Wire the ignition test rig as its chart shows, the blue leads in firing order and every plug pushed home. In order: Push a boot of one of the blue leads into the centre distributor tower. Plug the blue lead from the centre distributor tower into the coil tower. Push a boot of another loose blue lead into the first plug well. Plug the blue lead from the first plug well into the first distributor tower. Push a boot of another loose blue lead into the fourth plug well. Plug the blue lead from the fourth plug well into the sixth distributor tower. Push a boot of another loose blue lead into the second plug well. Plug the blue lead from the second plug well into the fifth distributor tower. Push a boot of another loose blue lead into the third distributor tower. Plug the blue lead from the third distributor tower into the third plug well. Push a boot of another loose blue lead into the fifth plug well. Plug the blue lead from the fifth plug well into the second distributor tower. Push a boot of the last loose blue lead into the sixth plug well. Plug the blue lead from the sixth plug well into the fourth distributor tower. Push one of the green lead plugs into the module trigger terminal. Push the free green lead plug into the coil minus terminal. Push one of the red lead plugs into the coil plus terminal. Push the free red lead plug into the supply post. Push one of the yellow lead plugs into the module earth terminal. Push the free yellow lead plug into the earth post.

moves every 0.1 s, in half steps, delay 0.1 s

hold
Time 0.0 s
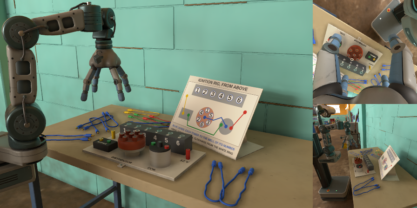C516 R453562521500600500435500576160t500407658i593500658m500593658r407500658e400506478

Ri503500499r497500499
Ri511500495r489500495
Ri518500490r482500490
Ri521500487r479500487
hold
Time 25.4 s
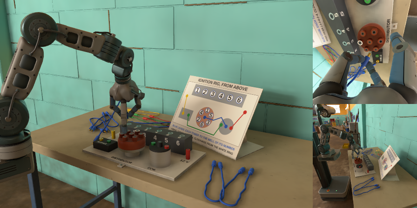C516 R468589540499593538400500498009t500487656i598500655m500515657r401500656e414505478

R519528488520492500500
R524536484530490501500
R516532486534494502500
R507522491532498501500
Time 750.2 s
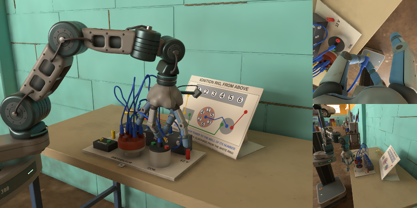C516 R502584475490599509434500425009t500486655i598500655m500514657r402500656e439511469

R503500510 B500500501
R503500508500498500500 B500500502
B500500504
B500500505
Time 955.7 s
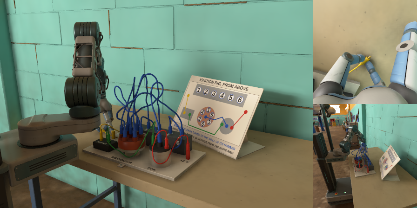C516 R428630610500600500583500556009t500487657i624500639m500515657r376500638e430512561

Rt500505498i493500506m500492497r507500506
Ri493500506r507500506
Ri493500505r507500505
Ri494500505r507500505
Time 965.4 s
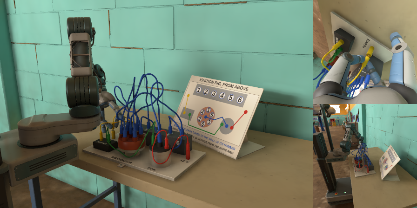C516 R446614579534586461576500565007t500488657i598500656m500514658r402500655e424507557

R498504498
hold
hold
hold
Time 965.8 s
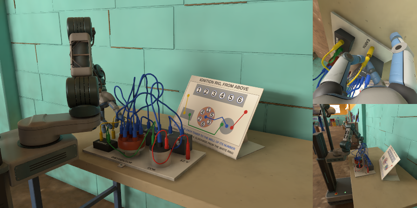C516 R446614579534586461576499565007t500488657i598500656m500514658r402500655e424507556

R498504500494498495500t500515492i501500500m500475485r499500500
R498504500489498493500t500518489m500471481
R498504502491500493500r501500500
R498502500i499500500m500471480
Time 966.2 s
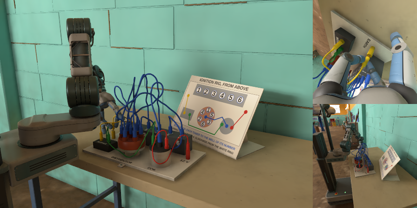C516 R446615579537583458576500565006t500489656i599500656m500514657r401500655e422509560

R498502498498500500500i499500500
hold
hold
hold
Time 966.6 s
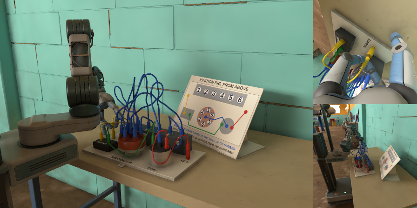C516 R446615579538582457576500565006t500489656i598500656m500514657r403500655e422509561

R500506500
R500510500t500520487m500467477
R498514502m500467476
R498516502m500466476
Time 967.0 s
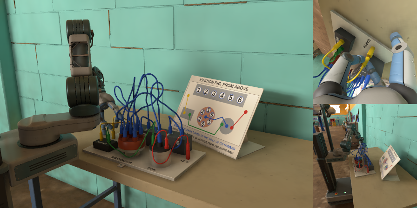C516 R446615579538582456576500565006t500489656i598500656m500514657r403500655e422510562

R498520500t500520487
R500522500
hold
hold
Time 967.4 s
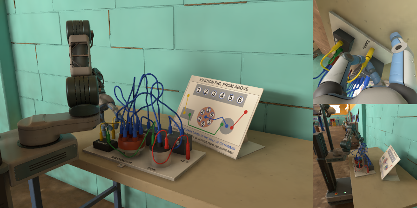C516 R446617579537582457576499565006t500490655i596500656m500514657r403500655e422510562

hold
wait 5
R500506498
R500500498498500500500t500515491i501500500m500473483
R502496498505500507500t500505497m500490495
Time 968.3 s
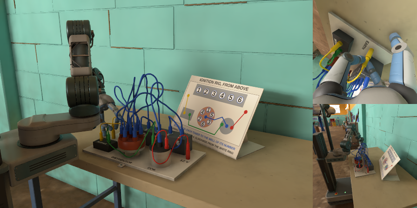C516 R446617579537583457576500565006t500490655i596500656m500514657r403500655e422510562

R502494496513498513500t500499500i499500500m500501500
R500494496511498511500t500497500m500503500
R498494498506500505500t500496500i499500500m500505500
R493490505t500491501i513500493m500506499r488500494
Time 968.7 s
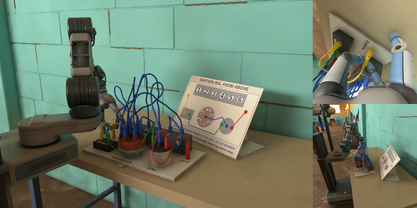C516 R446616579532587463575500566012t500487656i596500656m500517658r403500655e425507555

R489480511i519500490m500506499r480500489
R482468516i516500491m500503499r483500490
R474464521i516500488m500501500r486500490
R459462530498498498500i511500491r490500492
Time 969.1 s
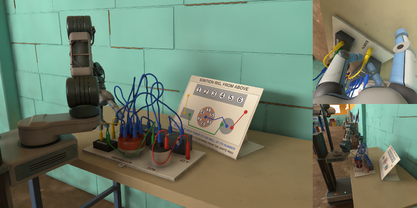C516 R444612581531588464575500566025t500479657i611500649m500523657r387500647e424506554

R444462534496496498500t500495500i510500492m500504500r492500493
R432462533494496495500i505500496
R427464523493498493500t500494500i503500498m500506500
R425464502487504489500t500485500m500515500r498500499
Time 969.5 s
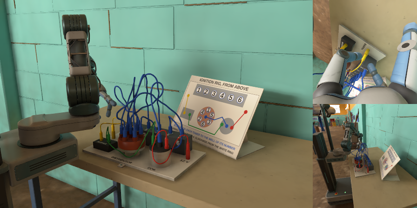C516 R433604587534586463574500567031t500475657i623500639m500525657r378500639e418505557

R425464486481508486500t500494500m500506500
R428466476480508484500t500485500m500515500
R432468475480508484500t500495500m500506500
R446474478483506486500t500484500m500516500
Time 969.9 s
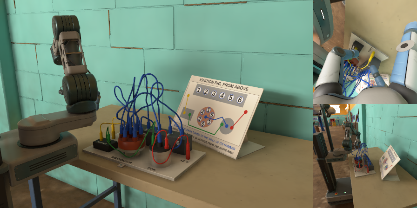C516 R416595585540577451577501564057t500461657i624500638m500538658r376500638e404505565

R463484484489504489500t500481500m500520500
R483492490493504493500
hold
hold
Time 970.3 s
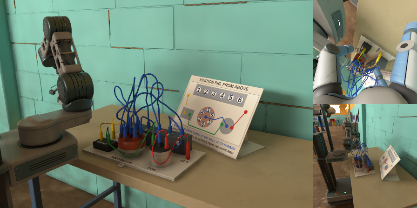C516 R409591582543571445579500562092t500444657i624500638m500555658r376500638e398506568

hold
hold
hold
hold
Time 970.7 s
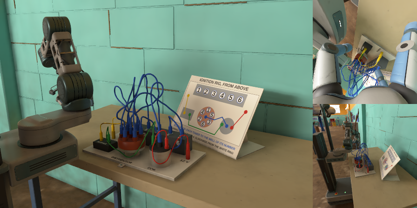C516 R409591582543571444579500561100t500441657i624500638m500559658r376500638e398506569

hold
hold
hold
hold
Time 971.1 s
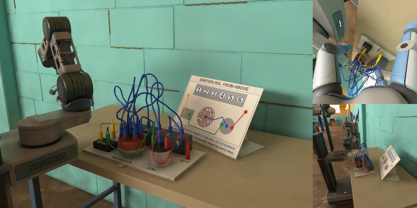C516 R409591582543571444579500561100t500441657i624500638m500559658r376500638e398506569

done
